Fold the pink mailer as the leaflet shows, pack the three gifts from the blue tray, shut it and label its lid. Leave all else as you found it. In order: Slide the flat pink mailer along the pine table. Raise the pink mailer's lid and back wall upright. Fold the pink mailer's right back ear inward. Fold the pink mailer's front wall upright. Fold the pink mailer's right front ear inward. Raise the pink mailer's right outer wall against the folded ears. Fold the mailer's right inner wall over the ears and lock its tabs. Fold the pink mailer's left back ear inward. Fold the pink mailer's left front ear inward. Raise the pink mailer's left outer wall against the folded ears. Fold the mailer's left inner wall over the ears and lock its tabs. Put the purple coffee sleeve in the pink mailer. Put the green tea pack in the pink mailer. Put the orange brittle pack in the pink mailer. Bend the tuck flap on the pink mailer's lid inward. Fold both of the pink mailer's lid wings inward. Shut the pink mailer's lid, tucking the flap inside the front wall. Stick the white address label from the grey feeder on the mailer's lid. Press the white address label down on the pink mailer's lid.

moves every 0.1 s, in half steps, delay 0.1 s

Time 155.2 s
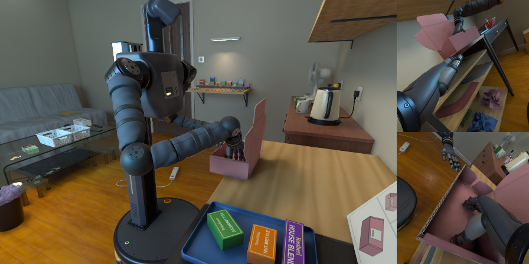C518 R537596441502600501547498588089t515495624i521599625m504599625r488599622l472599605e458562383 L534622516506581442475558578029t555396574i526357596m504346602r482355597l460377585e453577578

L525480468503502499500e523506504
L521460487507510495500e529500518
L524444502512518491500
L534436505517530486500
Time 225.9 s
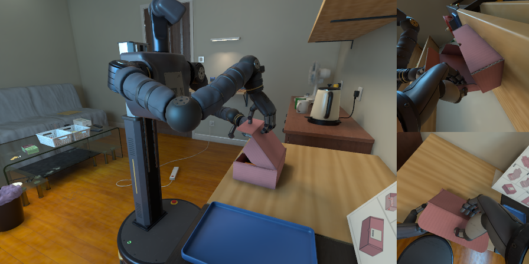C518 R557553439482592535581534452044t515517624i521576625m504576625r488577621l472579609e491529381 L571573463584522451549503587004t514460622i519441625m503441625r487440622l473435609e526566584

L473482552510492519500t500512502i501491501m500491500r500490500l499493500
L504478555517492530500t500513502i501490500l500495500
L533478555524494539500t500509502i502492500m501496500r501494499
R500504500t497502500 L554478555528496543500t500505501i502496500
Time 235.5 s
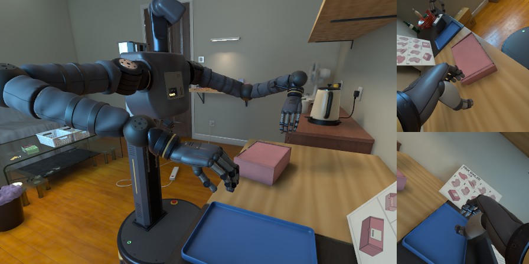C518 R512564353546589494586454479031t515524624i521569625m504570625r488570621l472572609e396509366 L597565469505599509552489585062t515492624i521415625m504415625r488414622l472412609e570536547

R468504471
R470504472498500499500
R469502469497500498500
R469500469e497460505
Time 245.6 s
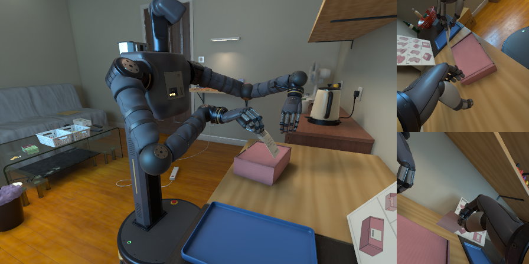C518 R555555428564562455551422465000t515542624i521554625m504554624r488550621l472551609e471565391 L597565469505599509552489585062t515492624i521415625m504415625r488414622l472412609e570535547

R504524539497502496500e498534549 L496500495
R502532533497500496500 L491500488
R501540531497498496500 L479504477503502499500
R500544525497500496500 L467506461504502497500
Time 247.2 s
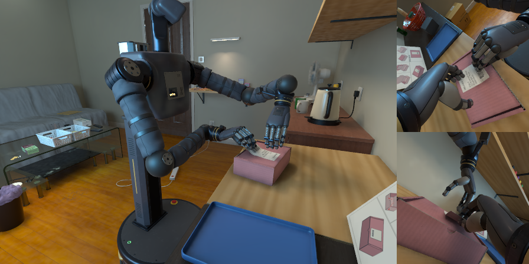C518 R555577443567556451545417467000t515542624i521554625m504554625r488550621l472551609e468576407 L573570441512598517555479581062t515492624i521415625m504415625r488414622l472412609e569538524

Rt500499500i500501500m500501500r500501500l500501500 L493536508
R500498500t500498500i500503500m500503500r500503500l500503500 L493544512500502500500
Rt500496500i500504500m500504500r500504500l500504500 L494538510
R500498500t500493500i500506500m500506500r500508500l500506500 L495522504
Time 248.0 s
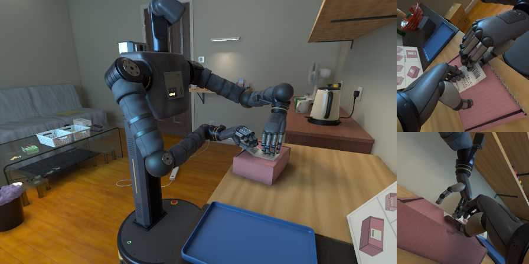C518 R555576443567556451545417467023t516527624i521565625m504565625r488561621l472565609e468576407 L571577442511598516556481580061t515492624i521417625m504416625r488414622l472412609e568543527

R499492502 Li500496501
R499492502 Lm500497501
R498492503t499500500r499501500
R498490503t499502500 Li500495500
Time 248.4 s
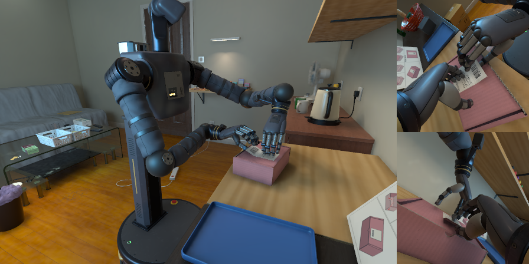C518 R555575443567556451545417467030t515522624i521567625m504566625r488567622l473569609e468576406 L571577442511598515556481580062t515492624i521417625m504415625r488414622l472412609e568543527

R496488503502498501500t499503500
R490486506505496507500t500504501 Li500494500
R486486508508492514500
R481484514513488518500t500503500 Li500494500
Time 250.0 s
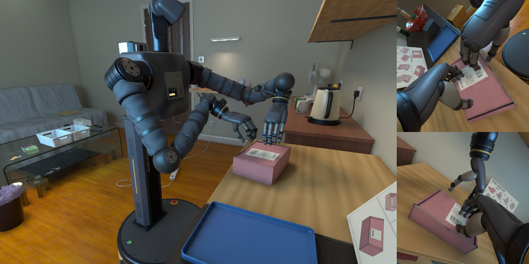C518 R551570449531594488582467454025t515527625i521567625m504566625r487568622l473569609e474575410 L573567446510598515554482582064t515492624i521413625m504414626r488414622l472412609e569539529

R515512490533502544500e533490527 L530478569489484508500e500496582
R517516491531502543500e534482512 L536482580486482508500
R515520490526504535500e527478492 L541486594483478509500
R511526492519504524500e516480479 L544492605481476510500
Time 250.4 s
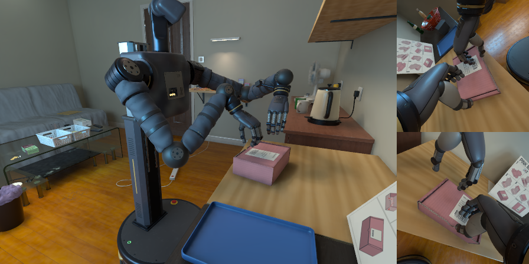C518 R553573448499599511586506450025t515527625i521567625m504566625r487568622l473569609e481572415 L580562462503600506544493589063t515492624i521414625m504415625r488414622l472412609e569538546

R505534496e500488472 L546496610479476509500
R501534498e491496472 L540500600482478508500
R498520499e493498484 L522500558489488503500
R498504499m500502501e499496490 L507500516497496501500
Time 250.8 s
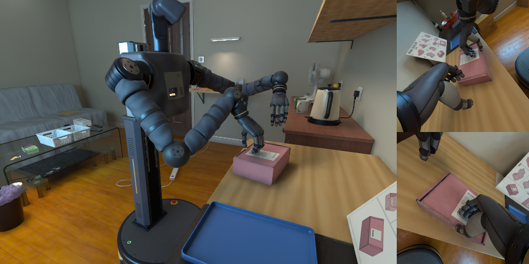C518 R554579448493598516585515449024t515527625i521566625m504565624r487567622l473569609e482570410 L588561483498600492529508595063t515492624i521414625m504415625r488414622l472412609e561538571

R498490499e510486487
R507478492e519470474
R533478475e526452457
R547494465e524448454
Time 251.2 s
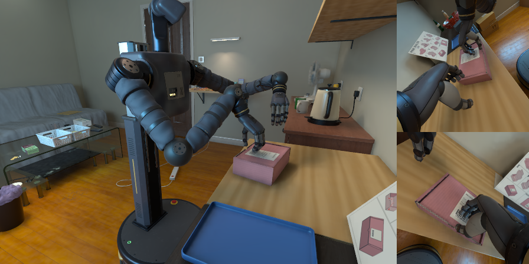C518 R555576446492598516585515449025t515527625i521567625m504567625r487568622l473569609e484566406 L588561483497600492528509596063t515492624i521414625m504415625r488414622l472412609e560537574

R533516475e510464462
R510528490e496484475
R500520500e493496487
R497504501e499496493
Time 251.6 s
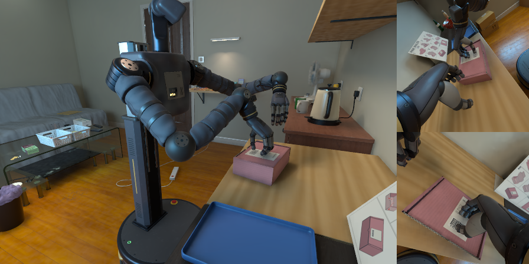C518 R561579442493598516585515449024t515527625i521566625m504565624r487568622l473569609e487558398 L588561483498600492528508596063t515492624i521414625m504415625r488414622l472412609e560537573

R497490501e507484488
R507478495e514466478
R533478475e520448472 L500500500
R547494462e516458479
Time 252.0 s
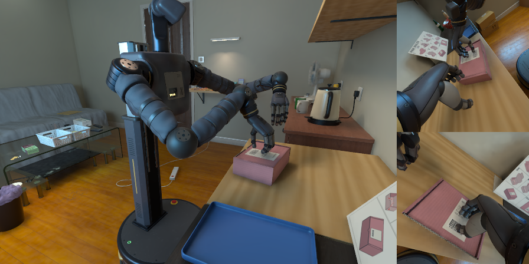C518 R563576441492598516585515449025t515527625i521567625m504567625r487568622l473569609e488554395 L588561483497600492528508596063t515492624i521414625m504415625r488414622l472412609e560537573

R533518475e504486493
R511530492
R500520500
R497504501
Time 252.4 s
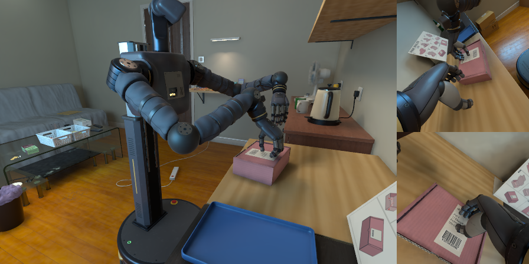C518 R569578436493598516585515449024t515527625i521566625m504565624r487567622l473569609e490549393 L588561483498600492528508596063t515492624i521414625m504415625r488414622l472412609e560537574

R497490501
R491466495
R473428478
R454408458500498500500
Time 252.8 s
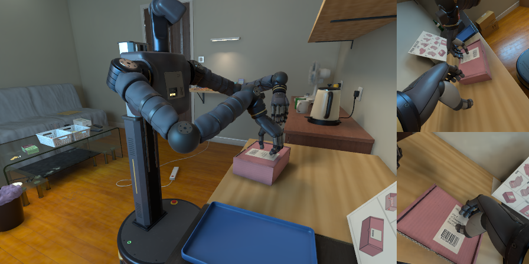C518 R567574436492598516585515449025t515527625i521567625m504567625r487568622l473569609e490548392 L588562483497600492528508596063t515492624i521414625m504415625r488414622l472412609e560537574

R441416442496492495500
R431434431491484491500
R422448422484470484500e409476417
R415460414479458477500
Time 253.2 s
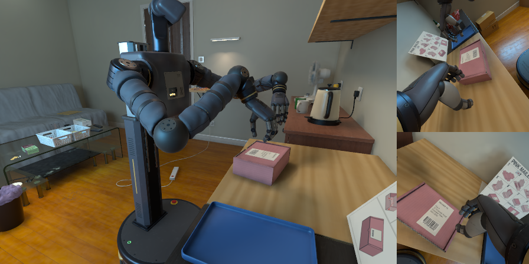C518 R554557423497599511589508456025t515527625i521567625m504567625r487568622l473569609e483543381 L588561483497600492528509596063t515492624i521414625m504415625r488414622l472412609e560537574

R409474405478452469500
R417488415481454469500e317496441
R452494450488472480500e384500474
R485498485
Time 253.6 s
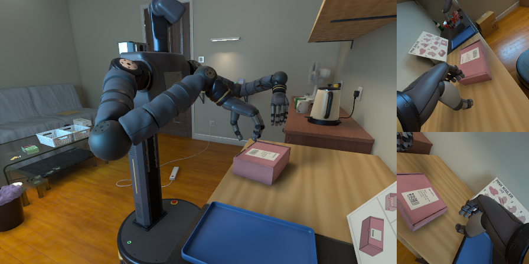C518 R538552404517599498598483487025t515527625i521567625m504567625r487568622l473569609e450540364 L588561483498600492528508596063t515492624i521414625m504415625r488414622l472412609e560537574

hold
hold
hold
hold
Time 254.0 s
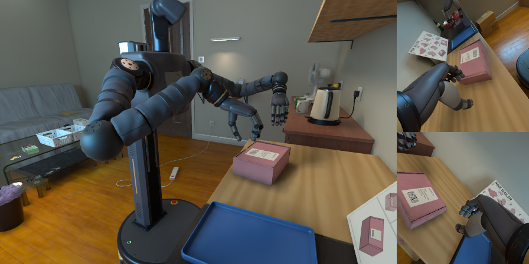C518 R538552404518598498598482489025t515527625i521567625m504567625r487568622l473569609e445540363 L589562483497600492528509596063t515492624i521414625m504415625r488414622l472412609e560537574

R498500499 L497498498
L499500497
L499500497
R499500497
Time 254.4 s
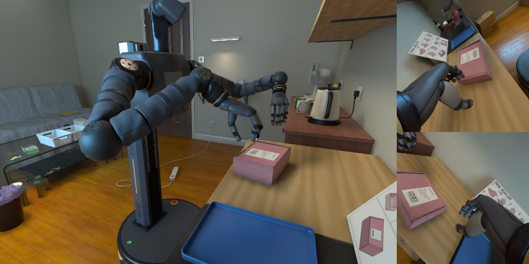C518 R538552403518598498598482489025t515527625i521567625m504567625r487568622l473569609e445540363 L588561483498600492528508596063t515492624i521414625m504415625r488414622l472412609e560537573

hold
hold
hold
hold
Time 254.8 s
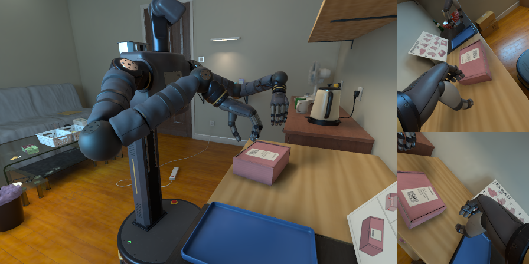C518 R537552403518598498598482489025t515527625i521567625m504567625r487568622l473569609e444540363 L588561483498600492528508596063t515492624i521414625m504415625r488414622l472412609e560537573

hold
hold
hold
hold
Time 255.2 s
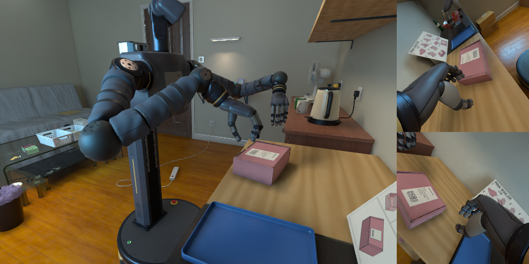C518 R537552403518598498598482489025t515527625i521567625m504567625r487568622l473569609e444540363 L588561483498600492528508596063t515492624i521414625m504415625r488414622l472412609e560537573

hold
hold
hold
hold
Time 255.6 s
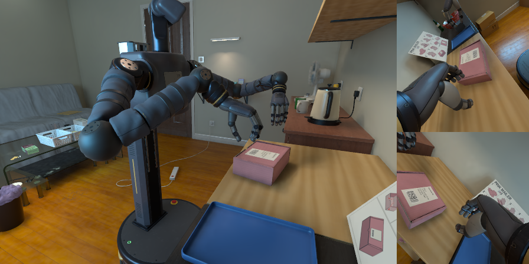C518 R537552403518598498598482489025t515527625i521567625m504567625r487568622l473569609e444540363 L588561483498600492528508596063t515492624i521414625m504415625r488414622l472412609e560537573

done
